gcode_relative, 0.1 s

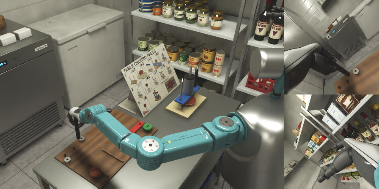R 499 -316 547, 86 50 3, 50 -86 -2, 96, tips 15 -12 123, 21 106 124, 4 106 125. L 515 726 161, 27 15 -95, -83 -47 -31, 10, tips 15 -34 124, 24 -58 125, 7 -60 125. Base. Camera -438 817 991, 74 -33 -59, -41 -91 0

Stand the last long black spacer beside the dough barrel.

T2 G91 G1 X1.5 Y-20.8 Z7.4 A0.3 B0.5 C-1.5 S0.0
